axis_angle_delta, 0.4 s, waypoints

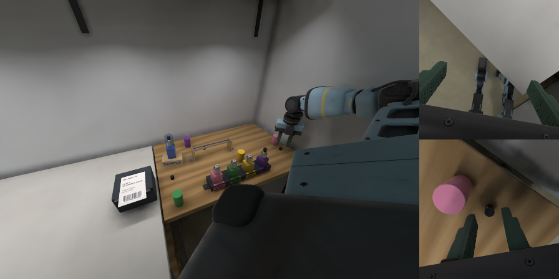R 182 -762 41, 1 0 -100, -98 -19 -1, 34. L 442 134 272, 0 0 -100, 0 -100 0, 110. Head -57 34. Camera 183 -74 461, 45 -69 -57, -84 -54 0

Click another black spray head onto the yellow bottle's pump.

right position: 0.0 0.0 -2.6
left position: 0.0 0.0 0.0; rotation: 0.10 0.07 0.99 0.1
head: 0.1 0.0
